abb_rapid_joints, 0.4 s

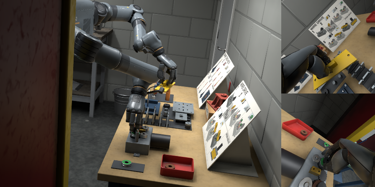R joints 69 46 -86 91 -125 104 -35, 500 -196 939, 2 -10 -99, 12 -99 11, 17, tips 16 26 124, 25 60 125, 6 59 124, -14 43 56. L joints 49 84 -72 136 33 -59 81, 507 192 1044, 0 0 -100, -100 5 0, 7, tips 17 -34 123, 24 -57 125, 6 -57 124, -14 -43 56. Torso joints 774. Base. Camera 927 -1529 1534, -29 91 -30, 94 33 10
T_ROB_R: MoveAbsJ [68.8,46.1,-85.9,91.0,-125.2,104.5,-34.6], vmax, fine, tool0;
T_ROB_R: g_MoveTo 16.9;
T_ROB_R: Set_thumb [16.1,26.4,123.7];
T_ROB_R: Set_index [24.7,60.1,125.0];
T_ROB_R: Set_middle [5.6,59.5,124.1];
T_ROB_R: Set_ring [-13.6,43.0,56.3];
T_ROB_L: MoveAbsJ [49.4,83.7,-72.0,136.1,33.0,-59.5,80.5], vmax, fine, tool0;
T_ROB_L: g_MoveTo 7.1;
T_ROB_L: Set_thumb [17.3,-33.6,122.9];
T_ROB_L: Set_index [24.4,-57.4,124.9];
T_ROB_L: Set_middle [5.6,-57.0,124.4];
T_ROB_L: Set_ring [-13.6,-43.3,55.8];
Set_torso [773.7];
Set_base [0.0,0.0,0.0];

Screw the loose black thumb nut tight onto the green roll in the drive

T_ROB_R: MoveAbsJ [73.2,37.9,-93.2,62.3,-89.9,106.7,-5.1], vmax, fine, tool0;
T_ROB_R: g_MoveTo 1.8;
T_ROB_R: Set_thumb [18.1,49.0,116.7];
T_ROB_R: Set_index [23.7,49.1,121.0];
T_ROB_R: Set_middle [5.6,51.8,120.4];
T_ROB_R: Set_ring [-13.4,42.5,56.7];
T_ROB_L: MoveAbsJ [49.4,83.6,-72.1,136.2,32.8,-59.6,80.7], vmax, fine, tool0;
T_ROB_L: g_MoveTo 0.0;
T_ROB_L: Set_thumb [23.7,-71.6,102.9];
T_ROB_L: Set_index [22.4,-31.6,111.0];
T_ROB_L: Set_middle [5.6,-38.0,113.4];
T_ROB_L: Set_ring [-13.4,-43.4,55.8];
Set_torso [775.0];
